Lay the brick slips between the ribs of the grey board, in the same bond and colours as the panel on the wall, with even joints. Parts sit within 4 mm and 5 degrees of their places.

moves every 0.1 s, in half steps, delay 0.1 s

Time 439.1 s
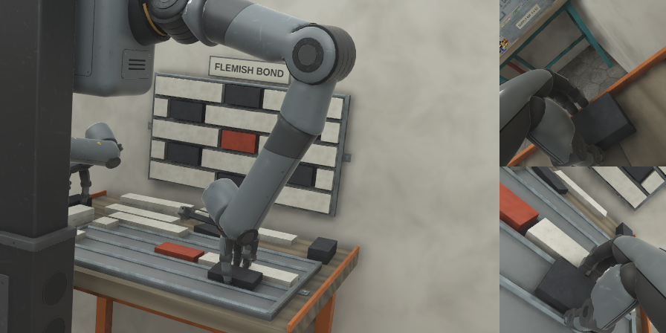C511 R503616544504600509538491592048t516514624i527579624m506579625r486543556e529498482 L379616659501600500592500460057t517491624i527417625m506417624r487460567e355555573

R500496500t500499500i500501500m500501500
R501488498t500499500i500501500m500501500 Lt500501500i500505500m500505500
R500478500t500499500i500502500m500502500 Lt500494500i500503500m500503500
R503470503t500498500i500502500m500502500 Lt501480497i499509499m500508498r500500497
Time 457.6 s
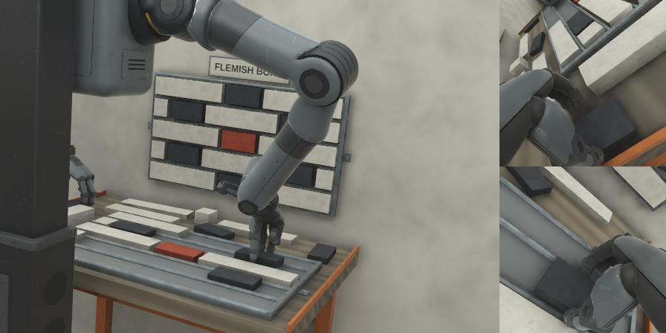C511 R517615575496600491540510591048t517515624i527580625m506580625r486543556e533505495 L381618657499600500408499540058t516491623i527417625m506417625r487460567e333500627

Rt500499500i500499500m500499500 L496498501t500492501
R499498502i500501500m500501500 L495496502t501493500
R500492500t500499500i500502500m500502500 L497500501
R500480500t500499500i500502500m500502500 L501504498
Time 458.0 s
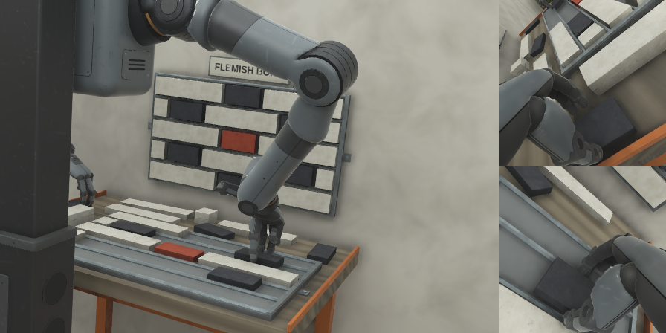C511 R517615575496599491540510591052t517512624i527581625m506581625r486543556e533505495 L380618657499600500408500540054t517487624i527417625m506417625r487460567e333499627

R500466500t500496500i500503500m500503500r500500501 L504504495
R490460516t500497500i500502500r500499505 L508502495t500499500
R476460542503500499500r500499506 L513502494
R462466569508500496500r500499505 L513504494t501499500
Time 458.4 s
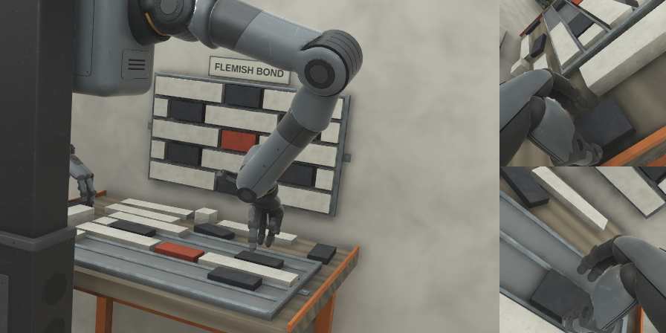C511 R516608577496600491540510591057t517510624i527583625m506584625r487542559e534500495 L381618657500600500408500540054t516488624i527417625m506417625r487460567e333500627

R451474589510500495500r500499505e495556537 L513504494
R443484599513500494500r500499505e489574547 L511502493
R443492600515502493500e479584552
R443498600517502493500e470586555 L503504499t501496500
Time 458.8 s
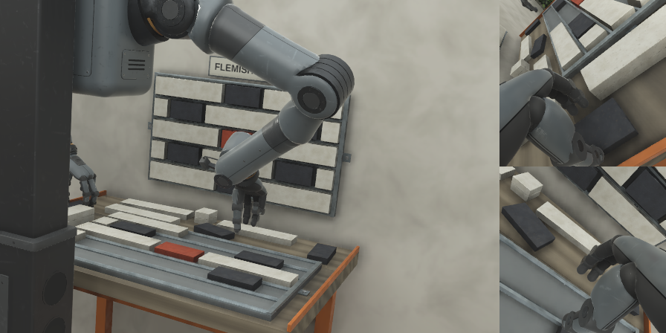C511 R505603597500600499540500592057t517510624i527583625m506584625r487540565e534511503 L383618656500600500408500540057t517491624i527417625m506417625r487460567e333500627

R443502600520500492500e461584560 L501504498t501496499
R443506600518500492500e455578565 Lt500496499
R443508600518500492500e449570571
R443512600518502492500e446562574
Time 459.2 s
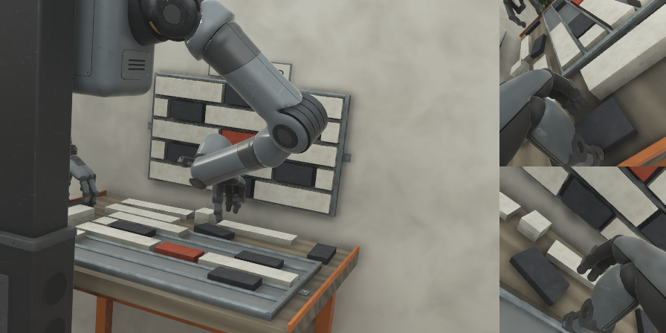C511 R492604620506599512540486591057t517510624i527583625m506584625r487540566e526529516 L382618656500600500408500540057t517490623i527417625m506417625r487460567e333500627

R443516599517502493500e441554576
R445518595515500495500e439544576
R448522592515500495500e439532576 Lt501496501
R458522576510500495500
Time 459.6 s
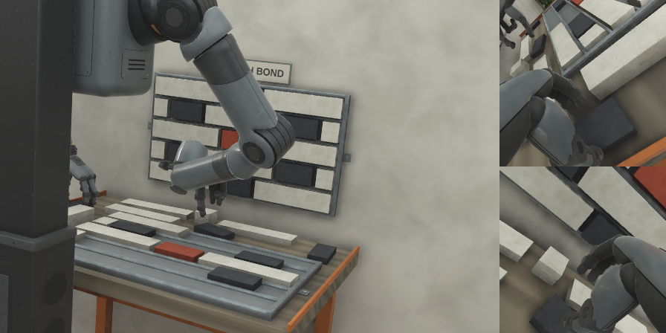C511 R480607641511596524540474588057t517510624i527583625m506584625r487541566e513541533 L382618656500600500408500540057t517490623i527417625m506417625r487460567e333500627

R470520553507500498500
R483516530
Lt500496500
hold
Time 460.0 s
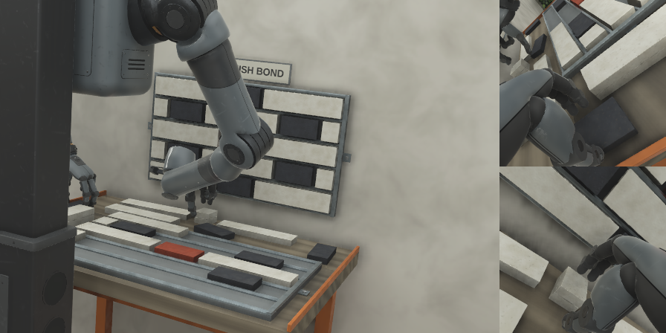C511 R474611652513595528540469587057t517510624i527583625m506584625r487541566e503544544 L382618656500600500408500540057t517490624i527417625m506417625r487460567e333500627

R503500499
hold
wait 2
R503502499
hold
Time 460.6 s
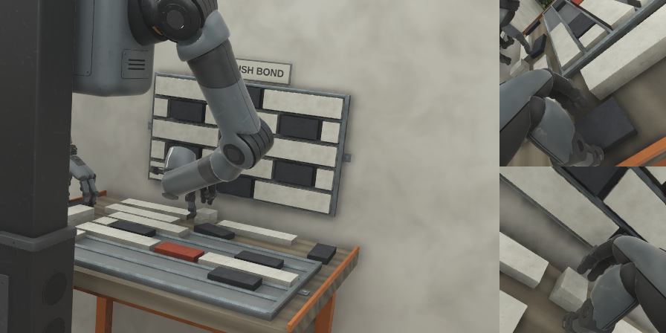C511 R474611652513595528540469587057t517510624i527583625m506584625r487541566e503544544 L382618656500600500408500540057t517490624i527417625m506417625r487460567e333500627

hold
hold
Rt500494500i501506500m500506500
R499502502t500489500i501512500m500511500
R499504502t500486500i501514500m500514500
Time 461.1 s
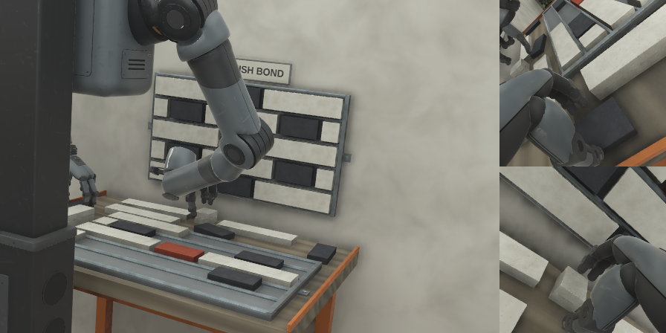C511 R474611652513595528540469587063t517507624i527587625m506587625r487541566e503544544 L382618656500600500408500540057t517490624i527417625m506417625r487460567e333500627

R499504502
R501508503
R503510503
R503510503
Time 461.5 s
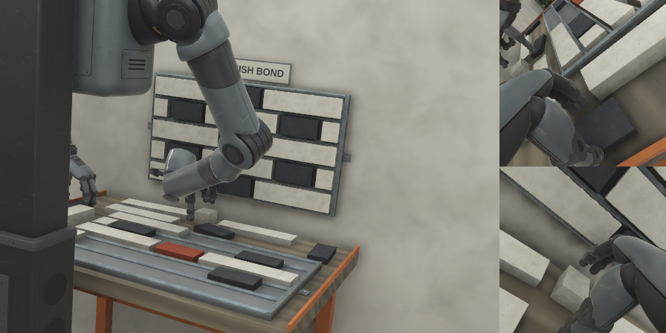C511 R474613652513595528540469587087t516495624i528599625m506599625r487541566e502545544 L382618656500600500408500540057t517490624i527417625m506417625r487460567e333500627

R502512505
R502514505
R502514507
R504512512
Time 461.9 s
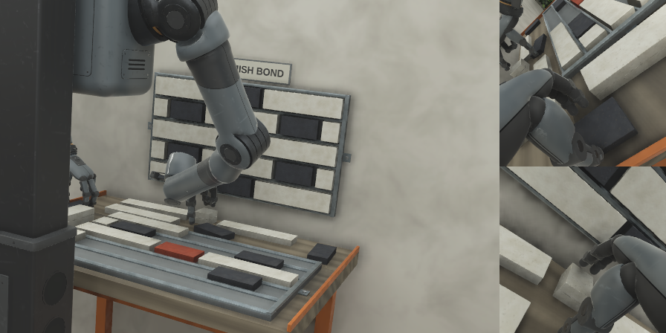C511 R475615653513595528540469587087t517495624i528599625m506599625r487541566e501545545 L382618656500600500408500540057t517490624i527417625m506417625r487460567e333500627

R508508518
R509508516495500502500
R506508513488500504500
R504506508483500507500
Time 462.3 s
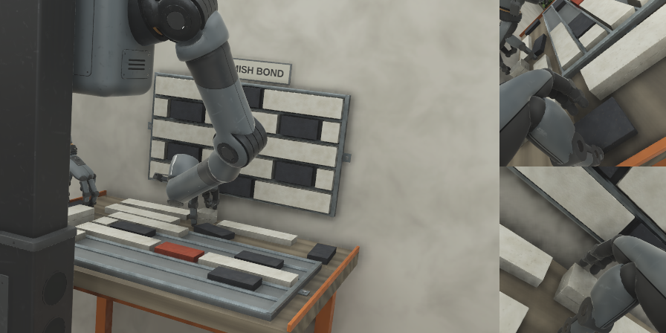C511 R476617656512596525540472587087t517495624i528599625m506599625r487541566e500545548 L382618656500600500408500540057t517490624i527417625m506417625r487460567e333500627

R503504503482500508500
R501502503482500508500
R501502503480500510500e507488522
R501506503477500511500
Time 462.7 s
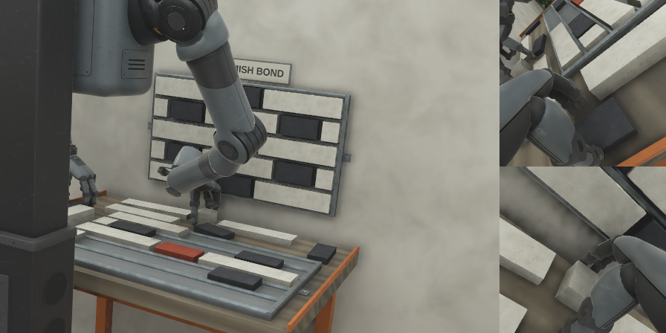C511 R476618656506599512541487590087t517495624i528599625m506599625r487541566e499543551 L382618656500600500408500540057t517490624i527417625m506417625r487460567e333500627

R503510503478500509500
R501508498487500506500 Lt501495500
R495504492
R493502485 L501498498
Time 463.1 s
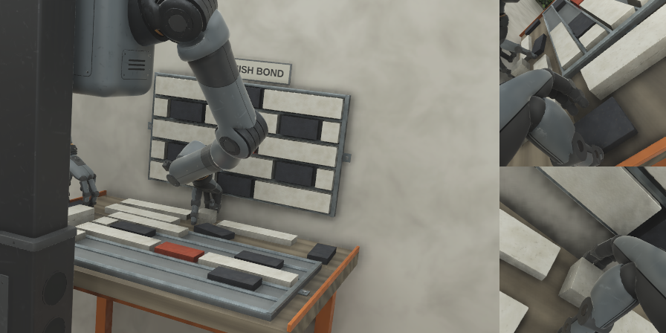C511 R476620656500600500541500591088t517495624i528599625m506599625r487541566e500541555 L382618656500600500408500540057t517490624i527417625m506417625r487460567e333500627

R493502483 L498494499498498499500
R494502481 L496496501
R493500483 L490500503t500499500
R498496495m500499500 L492506504t499503500
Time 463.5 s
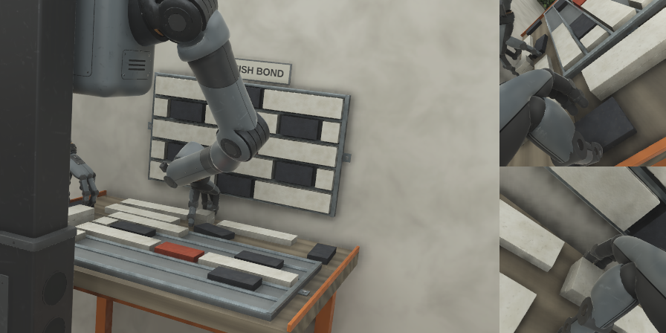C511 R474620652500600500541500591088t517495624i528599625m506600625r487541566e501542552 L382617656500600499408500539052t518486624i527417625m506417625r487460567e333499627

R503490510i500500499m500499499 L497510501t499504500
R504482512 L500512500
R502476505 L500510500t500503500
R500482500m500501500 L500506500t500501500
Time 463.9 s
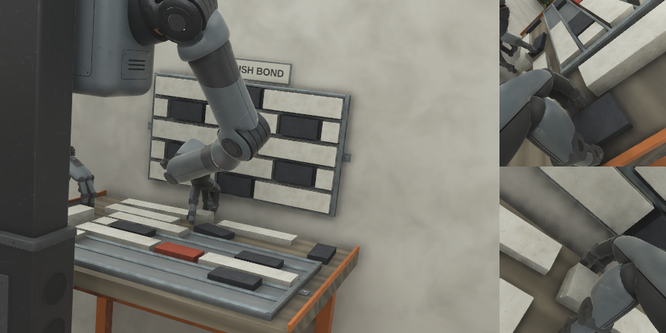C511 R475617653500600500541500591087t517495624i528599624m506598624r487541566e501542552 L381620657500600499408500539056t517489624i527417625m506417625r487460567e333501627

Ri500500501
hold
L500500500
Rt500502500i500497500m500496500 Lt500497500i500502500m500503500
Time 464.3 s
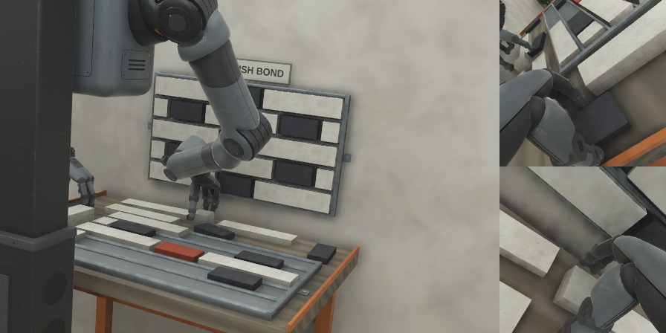C511 R475616653500600500541500591088t517495624i528599625m506599624r487541566e502542552 L381620657500600499408500539057t517490624i527417625m506417625r487460567e334502627

R501502503t500508500i499491500m500491501 Lt500495500i500504500m500505500
R502502505t500511500i499489500m500487501 L501502498t500495500m500505500
R504502506t500510500i499489500m500488500 Lt500501500i500505500m500502500
R502500505t500510500i499490500m500488500 L500502500t500495499i500503499m500503499r500500499
R502500507t500510500i499490500m500489500 Lt501481498i499508499m500509498r500500497
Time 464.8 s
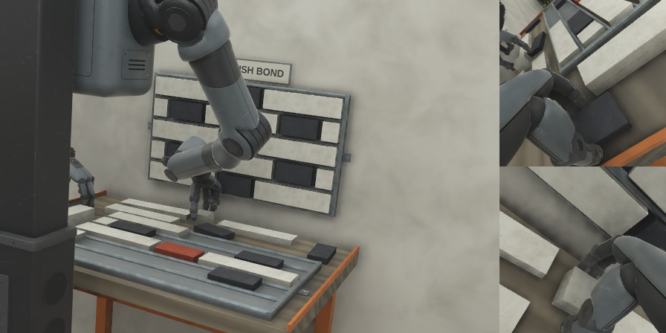C511 R475616654500600500541500591066t517505624i527588625m506587625r487541566e502542553 L381620657500600499408500539052t517488624i527420625m506420625r487460567e334502627

R502500507t500509500i499491500m500495500 Lt503468494i499513498m500514496
Rt500507500i500495500m500495500 Lt503465492i499516498m500516496r500500497
Rt500503500m500496499 Li499517497m500517495r500500497
R502500501t501516498i499492499m500489497r500500498 Lt503468492r500500497
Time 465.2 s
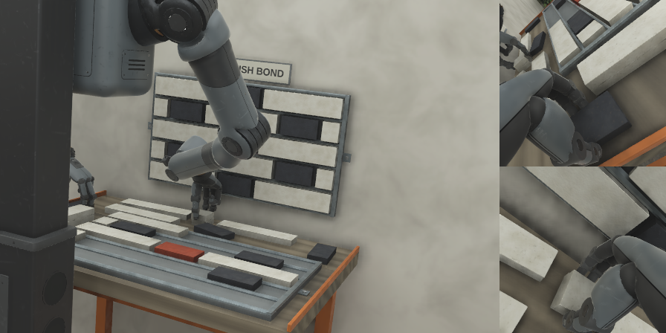C511 R475616655500600500541500591051t516512624i526579625m506580625r487541566e501541554 L381620657500600499408500539048t517486624i526421625m506421624r487460564e334502627

Rt502529494i499486497m500484495r500500497 L501496498t503471493i499515497m500516496r500500497
Rt503533492i499484497m500483495 L501488498t502474495i499514498m500514497r500500497
Rt503533492i499483497m500481495r500500497 L500474500t502476495i499512498m500512497
Rt503530493i499484497m500482495r500500497 L503458497501496498500t502478497i499511499m500511498r500499497
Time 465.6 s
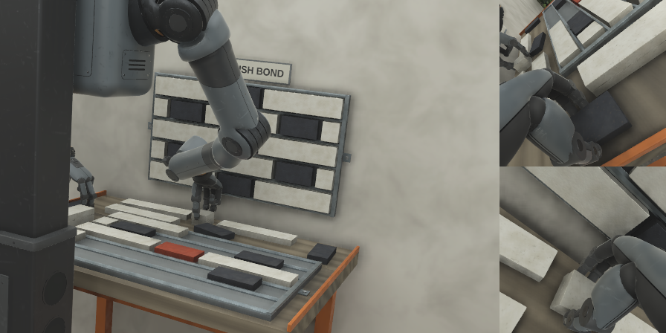C511 R476617656500600500541500591048t516513624i526577625m506578624r487541564e501541554 L381619656500600499408500539048t516486624i526421625m506421624r487460560e333501627

Rt502527494i499485497m500483496 L506444494501488498500t502481497i499510499m500510498
Rt502524496i499488498m500486497r500500497 L511434481501482498500t502482497i499509499
Rt502521497i499490498m500488497 L518428468501476498500t502483497m500509498r500499499e456432480
Rt502519498i499491499m500489498r500501497 L526434456501470498500
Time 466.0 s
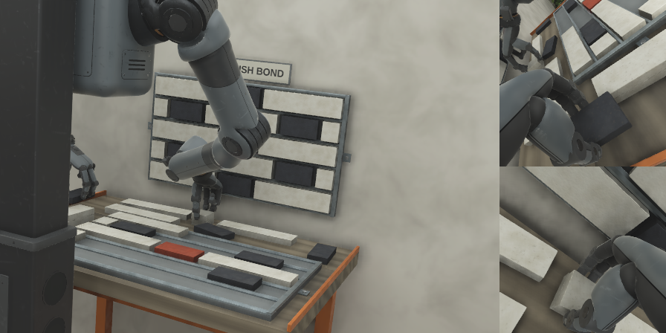C511 R476617656500600500541500591048t516512624i526577625m506577625r487541561e501541554 L382608655501600500405501532049t516486624i526421625m506421625r487459558e327491625

Rt502517498i499492499m500490498 L532444446501466498500t502480497i499510499m500510498r500499499
Rt501516498i499493499m500491498r500501498 L536454436501464496500t502478496i499511498m500511497r500499499
R499494497r500501498 L539464433499462496500t502476496i499512498m500512497
R497484490t501517498m500490498 L540474431499462496500
